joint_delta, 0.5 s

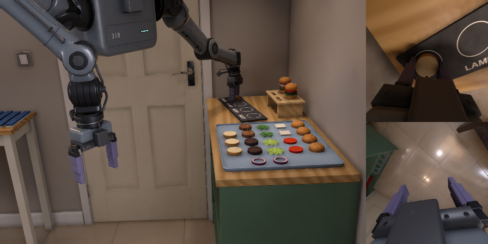R joints -46 123 10 122 -44 0 138, 353 -402 1045, 0 0 -100, 0 -100 0, 94. L joints -1 44 100 33 25 -76 -112, -31 837 886, 0 0 -100, 16 -99 0, 49. Torso joints 583. Base. Camera 1095 -907 1460, -62 71 -33, 76 64 -6

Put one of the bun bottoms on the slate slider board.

L500499500502501500501521 B500500500
